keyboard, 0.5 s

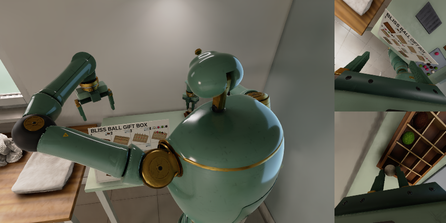R 142 809 1094, 1 100 1, 80 0 -60, 31. L -303 458 610, 0 100 0, 81 0 58, 110. Base. Camera 891, -2 61 79, 100 3 0

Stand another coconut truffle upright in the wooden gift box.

R> f22 s1 j1 x3
